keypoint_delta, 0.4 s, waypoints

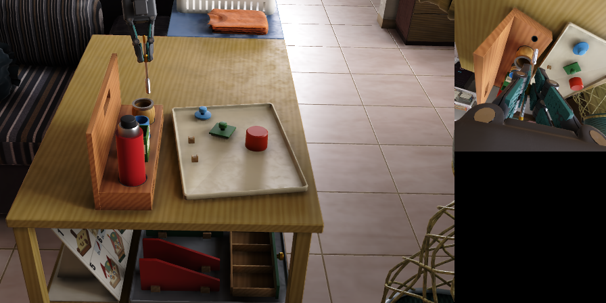R -192 636 1376, 13 87 -48, 97 -1 24, 10. Camera 838, 2 56 83, 100 -3 0

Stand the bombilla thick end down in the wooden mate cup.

R490546518515488484495489479
